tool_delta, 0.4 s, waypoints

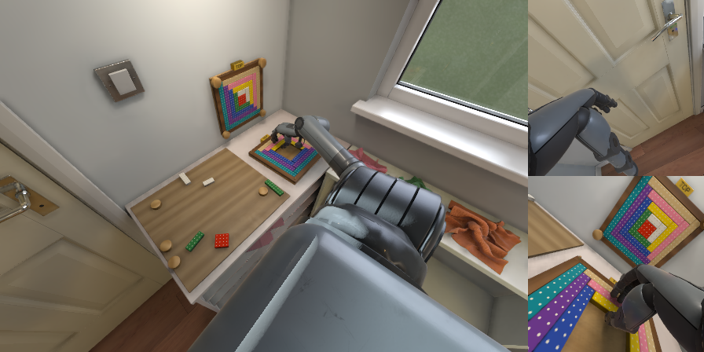R 69 604 686, -20 96 19, -73 -28 62, 26, tips 17 25 123, 25 68 124, 6 68 125, -13 40 66. L -643 404 -155, 0 100 0, 77 0 -64, 96, tips 17 13 122, 29 -106 123, 6 -107 125, -18 -107 121. Base. Head -50 51. Camera 640, 0 78 63, 100 0 0

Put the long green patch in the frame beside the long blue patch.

R501501491500499502499t500501500i500500500m500500500r500500501 L500500500 B500500500 E500500
